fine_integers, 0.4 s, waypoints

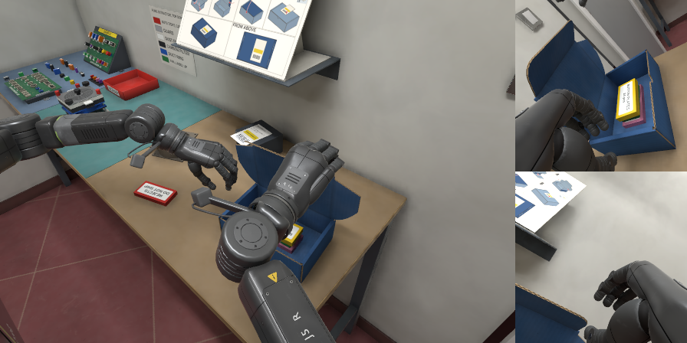R 546 -170 281, 77 16 -61, 62 0 78, 34, tips 15 22 125, 21 71 125, 4 71 125, -13 72 122, -28 74 109. L 527 66 123, 21 -22 -95, -43 85 -29, 30, tips 15 -25 124, 21 -69 126, 4 -69 125, -13 -70 121, -27 -72 110. Base. Camera 167 -395 643, 56 52 -64, 66 -75 -3
54647,-17035,28116,16589,17840,9685,3394,1479,2216,12458,2116,7109,12544,379,7112,12523,-1263,7211,12162,-2784,7399,10943,52715,6551,12333,-7105,28783,-3945,2959,1461,-2477,12408,2092,-6925,12559,438,-6947,12495,-1264,-6959,12142,-2718,-7159,10958,0,0,0

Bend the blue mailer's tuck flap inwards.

56427,-12503,27505,15433,16546,9507,3389,1513,2250,12421,2115,7100,12527,375,7118,12485,-1266,7255,12165,-2790,7431,10943,51487,3902,10278,-3119,27600,-3492,2947,1441,-2466,12407,2094,-6846,12557,433,-7028,12501,-1266,-6953,12146,-2717,-7141,10956,6,50,1
